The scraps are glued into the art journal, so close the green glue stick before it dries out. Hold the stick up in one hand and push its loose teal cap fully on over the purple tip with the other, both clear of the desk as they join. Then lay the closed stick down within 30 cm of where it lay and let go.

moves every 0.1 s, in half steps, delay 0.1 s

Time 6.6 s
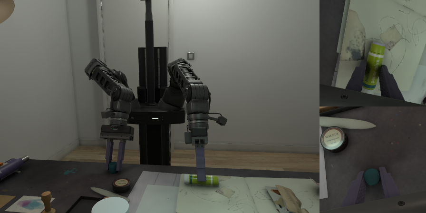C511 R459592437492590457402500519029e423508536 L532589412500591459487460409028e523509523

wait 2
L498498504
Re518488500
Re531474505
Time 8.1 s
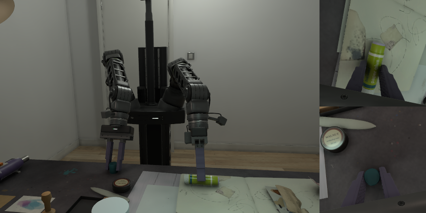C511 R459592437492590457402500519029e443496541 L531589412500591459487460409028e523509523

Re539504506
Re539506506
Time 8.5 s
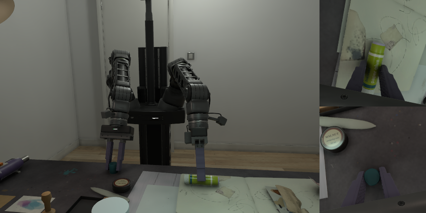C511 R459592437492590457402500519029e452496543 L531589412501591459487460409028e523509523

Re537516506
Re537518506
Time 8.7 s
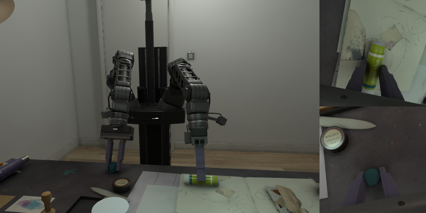C511 R459592437492590457402500519029e456497543 L531589412501591459487460409028e522509523

Re535520507
Re535522507
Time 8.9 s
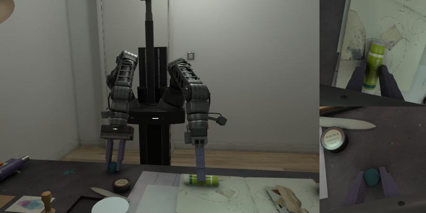C511 R459592437492590457402500519029e460498544 L531589412501591459487460409028e522509523

Re535526507
Re533530505
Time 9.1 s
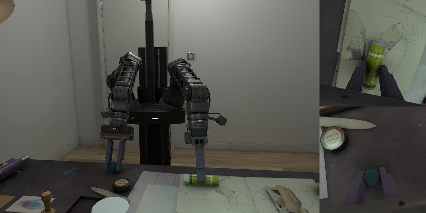C511 R459592437492590457402500519029e464500545 L531589412501591459487460409028e522509523

R498496502e527526505 L498494502
R498488502 L498484504
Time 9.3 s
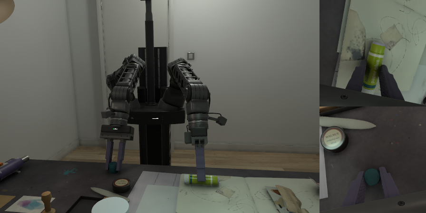C511 R459592437492590457402500519029e468503546 L531589412501591459487460409028e522509523

R500478502 L501474506
R500472504 L501466506
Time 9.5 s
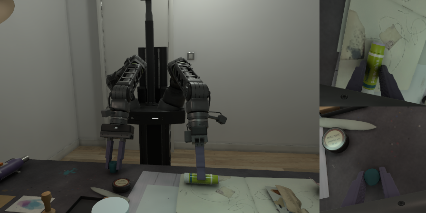C511 R459590436492590457402500519029e470504547 L531587412500591459487460409028e522508523

R502468504 L501464506500504498500
R502466502 L499464506497512494500
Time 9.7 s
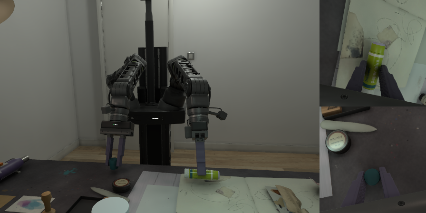C511 R459587437492590457402500519029e470503547 L532583413500591459486460410028e522506523

R504468502 L499464506497520490500
R504468504 L499466508497526486500
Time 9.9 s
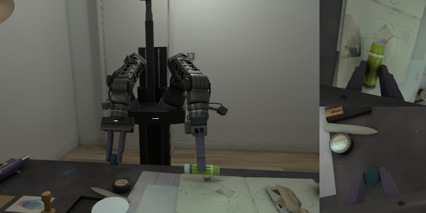C511 R460583437492590457402500519029e469501548 L532580413500591458480459411028e522503524

R506468503 L501468510496530484500
R508470503501502494500 L501470512494532484500
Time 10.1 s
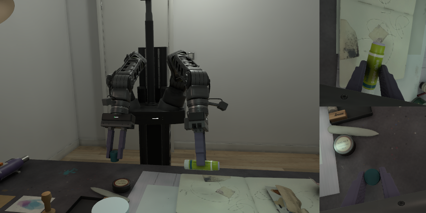C511 R461580437492590457402500519029e469500549 L532576414501590457468459414028e522500526

R510470503505502489500 L501472512495532486500
R513472505507502485500 L499472514497532486500
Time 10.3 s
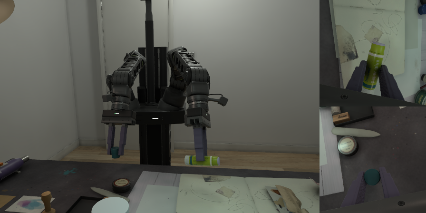C511 R462577437494591458402503520029e469499549 L532573415501589455455460420028e522496528

R515472505506504483500 L501472514496532484500
R515474505506504483500 L501474514494532484500
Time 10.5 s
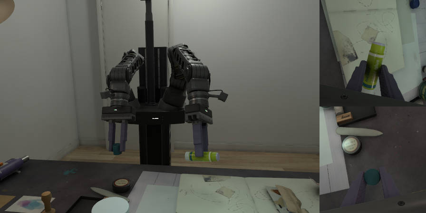C511 R463574437499592461403508521029e467498548 L532571416500589454444462427028e523492529

R517474504506504483500 L502474516494532484500
R519476506506504483500 L502474516496530484500
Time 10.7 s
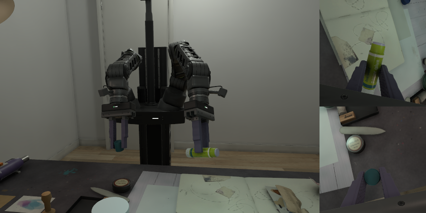C511 R465571437504593463404513523029e464497547 L533568417499588452433464435028e524488532

R519476506506502481500 L502476516496530484500e504476516
R518476504506502481500 L502478518494532484500e506474518
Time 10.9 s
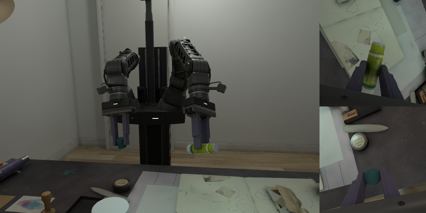C511 R468569438509593465405519525029e462496546 L533565419499587451424467444028e525485534

R518476504506504483500 L502480518494532484500
R521478506506504483500 L502480518496532484500
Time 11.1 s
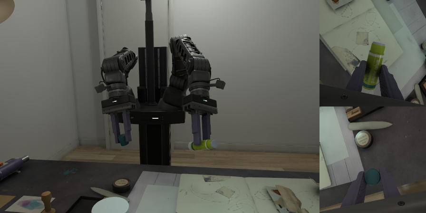C511 R470566438515593468407524527029e459496545 L533563421498586449415471455028e525481536

R523478506506504483500 L502482520496532484500
R521480508506504483500 L500482520497532486500
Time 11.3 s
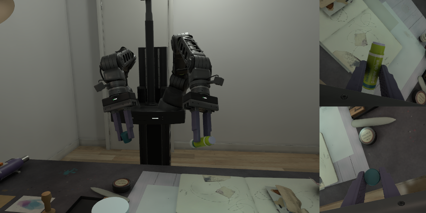C511 R472564438520593470409529529029e457496544 L533561422496585448409476467028e527478538

R523480510506502481500 L500482518495532486500
R521478512506502481500 L502482518494532484500
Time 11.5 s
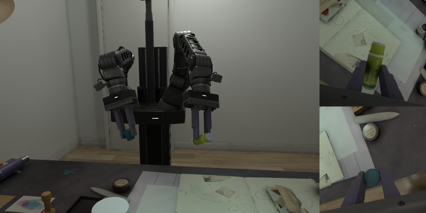C511 R475562439526592472411534531029e455497544 L534560424494585447404481479028e530476540

R521480514506504483500 L502484520496530484500
R523482514506504483500 L502486520496530484500
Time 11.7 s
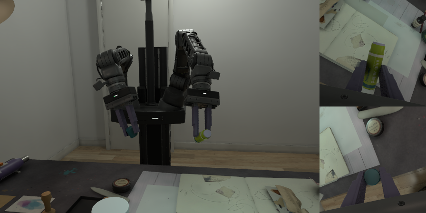C511 R477560440532591474414540533029e454496543 L534558426493584446401486491028e532473543

R523484514506504483500 L500488520494532484500
R525482512506504483500 L500488520494532484500
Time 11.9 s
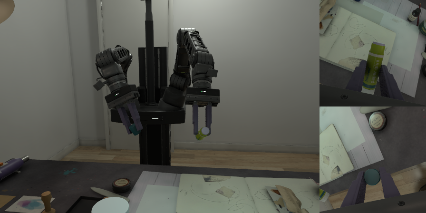C511 R480558441537590475417544535029e453496543 L534557428492584446400492503028e534472545

R525482510506502483500 L500488520494532484500
R525484508506502483500 L500488520497532486500
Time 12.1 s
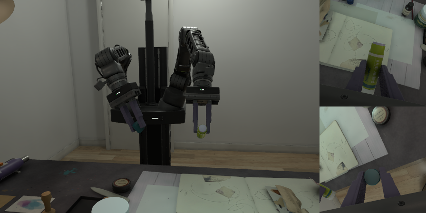C511 R483556442542588477421548538029e452495543 L534556430490583445401499516028e537470547

R527486507506504481500 L498490520497532486500
R527486505506504481500 L500490518496532484500
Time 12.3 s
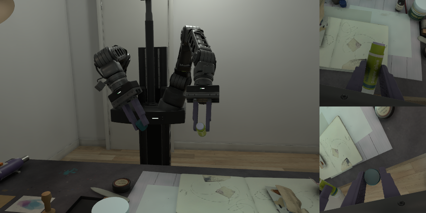C511 R486555443547585479424552540029e450496542 L534555432488583445404504528028e540469549

R527486505506504483500 L500490518494532484500
R526488503504504483500 L500492518494532484500
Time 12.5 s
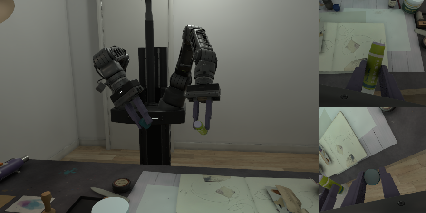C511 R489553443553583480429556542029e449497542 L534554434486583445409511540028e542468550

R528488503504504483500 L500492518494532484500
R528488503506502483500 L498494518497532486500
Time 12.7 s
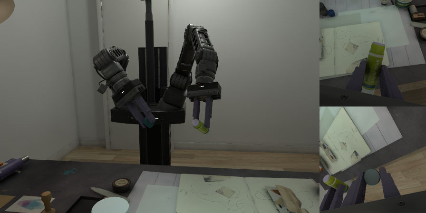C511 R493552443558579481433559545029e449497541 L534554436484582445415517550028e544467552

R528490501506502483500 L498494516497530486500
R526492501506504481500 L497496514494532484500
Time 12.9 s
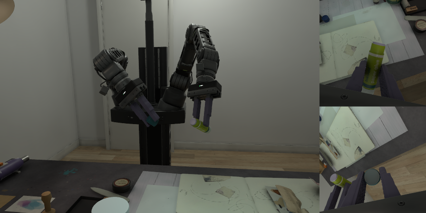C511 R496551443562576482437562547029e448499540 L535553437482583446423522560028e546467553

R528490501506504481500 L497496514494532484500
R528490499506504483500 L497494514494532484500
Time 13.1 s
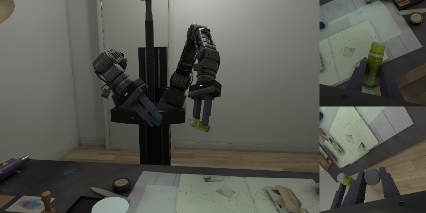C511 R499550443567572483442565549029e447501539 L534553439480582447433528569028e548466554

R528492499506504483500 L497496512494532484500
R526494499506504483500 L497498512496532484500
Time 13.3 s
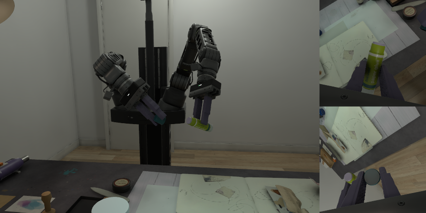C511 R503550443571569484447567552029e446504538 L534553440479583448444533576028e550466555

R528494499506504481500 L497498512496532484500
R528496499504504482500 L495496511495530486500
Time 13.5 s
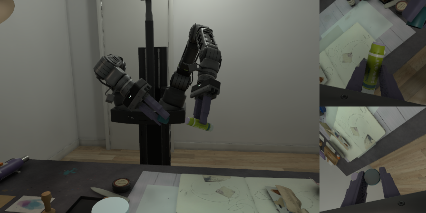C511 R506549442575564485452569555029e446507537 L534553441478583450456537581028e551466555

R528496499504502483500 L495496509495532486500
R526496499505502487500 L497498506494532484500
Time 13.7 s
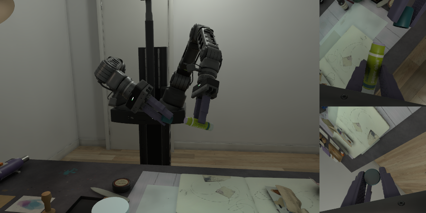C511 R509549442579560485457571557029e445509536 L534553442476584451468541585028e552467556

R524500500503502492500 L494500505495528486500
R522500504 L494500505497522488500
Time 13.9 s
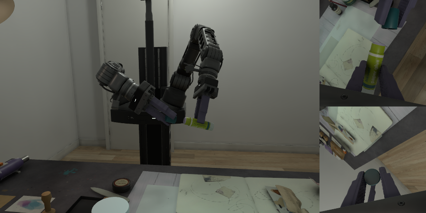C511 R512549441581557486461571558029e445515535 L533553442475584452481544588028e553467555

R519500506 L496498504497516492500
R513500505
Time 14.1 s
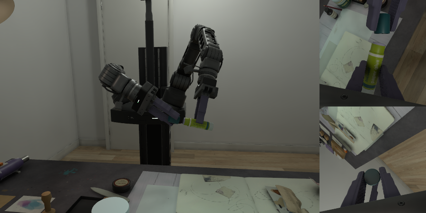C511 R515549441582556485461571558029e445518535 L533553442475585453489546588028e553467555

Re506498503
R500500504
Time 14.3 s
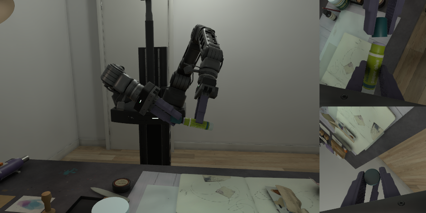C511 R516549441582556485461571558029e446519535 L533553443474584453491546588028e553468555

hold
hold
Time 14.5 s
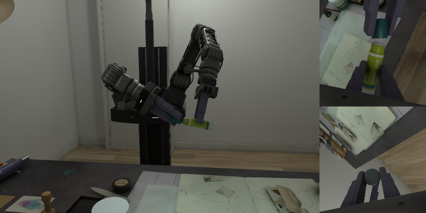C511 R516549441581556485461571558029e446518535 L533553443474584453491546588028e553467555

hold
hold
R504496500488496497500e519464512
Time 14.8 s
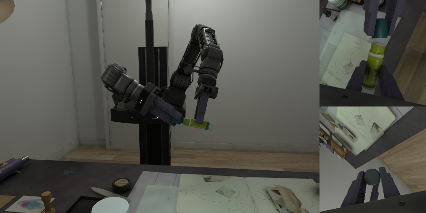C511 R516549441582556485461571558029e446519535 L533553443474584453491546588028e553467555

R510498499476494496500
R512498503482496498500
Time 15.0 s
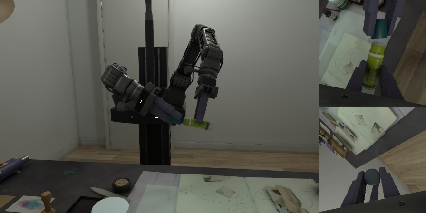C511 R517549441582555484461574555029e448515535 L533553443474584453491546588028e553467555

R510500503
R506502501
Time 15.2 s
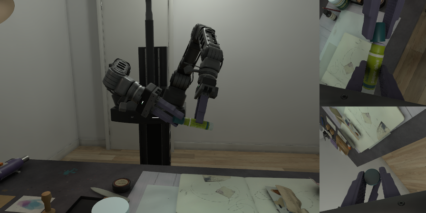C511 R518549441583552482461579548029e451509537 L533553443474584453491546588028e553467555

R506502503
R505502508
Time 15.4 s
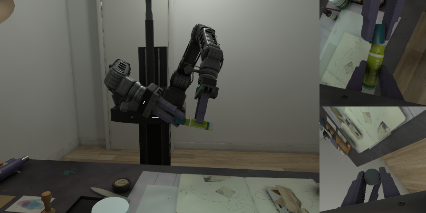C511 R519550440583553482461578548029e451511537 L533553443475585453491546588028e553467555

R503502512
R503502512500502498500
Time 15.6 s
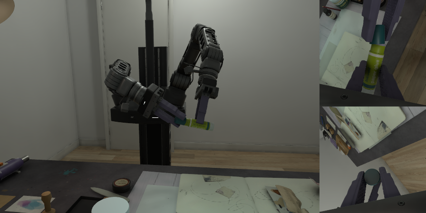C511 R519550441583552482461578548029e452510537 L533553443475585453491546588028e553467555

R501502512498506498500 L496496502500500500500
R499502510495514492500
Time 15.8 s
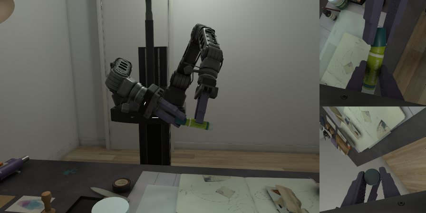C511 R520550442583552481462579549029e453507539 L533553443474585453491546588028e553467555

R501500508495522488500
R503500506495524488500
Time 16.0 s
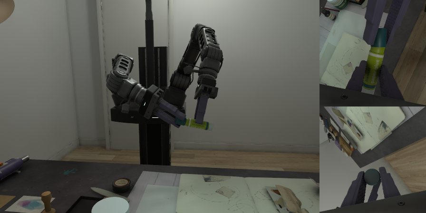C511 R520551442584549475467581549029e455500542 L533553443474585454492546589028e553467555

R502500504497522488500
R506500501499514492500
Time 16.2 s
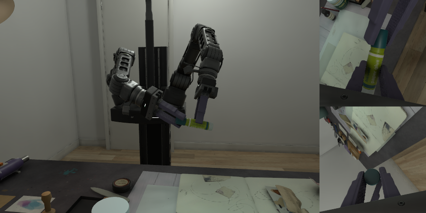C511 R520551442583544466476583550029e457493545 L533553443474585454492546589028e553467554

R508500499
hold
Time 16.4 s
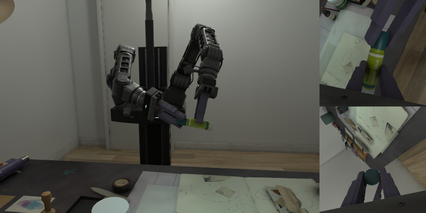C511 R521551442582541461482584551029e457490547 L533553443475585453492546588028e553467554

R500498502
hold
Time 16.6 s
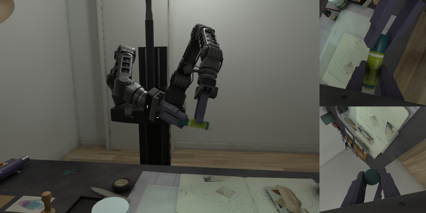C511 R522551442582541461482584551029e458491547 L533553442475585453491546588028e553467554

hold
R502498502 L494496503
R508500501 L490496503
R512502503 L484494504
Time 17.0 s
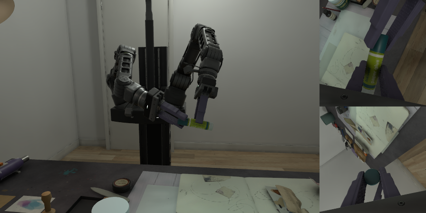C511 R522551442582541461482584551029e458491547 L533553442475585453491546588028e553467555

R515502505 L478494504
R517502504 L476492504
